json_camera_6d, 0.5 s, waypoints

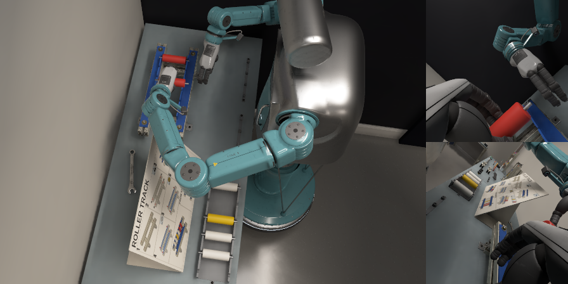R -21 -247 1713, -10 53 84, -39 76 -52, 39, tips 15 19 124, 21 73 125, 4 74 125. L -143 -212 1602, 2 0 100, -14 99 0, 24, tips 15 -27 124, 20 -66 125, 4 -66 125. Base. Camera 2365, 4 -42 -91
{"right": {"position": [-0.021, -0.247, 1.713], "rotation": [0.914, 0.382, -0.134, -0.393, 0.758, -0.520], "gripper": 0.039, "thumb": [0.015, 0.019, 0.124], "index": [0.021, 0.073, 0.125], "middle": [0.004, 0.074, 0.125]}, "left": {"position": [-0.143, -0.212, 1.602], "rotation": [0.990, 0.140, -0.020, -0.140, 0.990, 0.001], "gripper": 0.024, "thumb": [0.015, -0.027, 0.124], "index": [0.020, -0.066, 0.125], "middle": [0.004, -0.066, 0.125]}, "base": [0.000, 0.000, 0.000]}

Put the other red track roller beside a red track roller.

{"right": {"position": [-0.021, -0.247, 1.712], "rotation": [0.914, 0.382, -0.134, -0.393, 0.757, -0.521], "gripper": 0.039, "thumb": [0.015, 0.019, 0.124], "index": [0.021, 0.074, 0.125], "middle": [0.004, 0.074, 0.125]}, "left": {"position": [-0.153, -0.288, 1.708], "rotation": [0.991, 0.133, -0.016, -0.133, 0.991, 0.002], "gripper": 0.009, "thumb": [0.017, -0.045, 0.119], "index": [0.020, -0.054, 0.121], "middle": [0.004, -0.060, 0.123]}, "base": [0.000, 0.000, 0.000]}
